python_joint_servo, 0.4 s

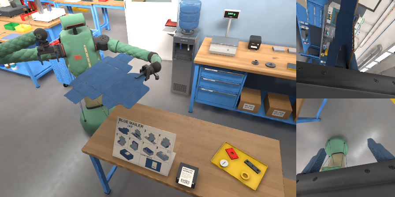R joints 120 57 -81 126 119 -108 70, 522 -234 501, 8 -5 -100, 8 -100 5, 102. L joints 66 54 -47 87 142 -42 37, 936 323 451, 46 -89 5, 8 10 99, 2. Torso joints 630. Base. Camera 2010 25 1212, -72 25 -65, 36 93 -4
right.servo_j([2.102, 0.990, -1.414, 2.200, 2.081, -1.882, 1.216])
right.gripper.move(0.102)
left.servo_j([1.160, 0.946, -0.815, 1.513, 2.484, -0.732, 0.646])
left.gripper.move(0.002)
torso.move(0.630)
base.move(0.000, 0.000, 0.000)

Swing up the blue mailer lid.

right.servo_j([2.128, 0.821, -1.513, 2.161, 1.711, -1.785, 0.936])
right.gripper.move(0.091)
left.servo_j([0.987, 0.996, -0.665, 1.506, 2.505, -0.794, 0.572])
left.gripper.move(0.000)
torso.move(0.631)
base.move(0.000, 0.000, -0.001)
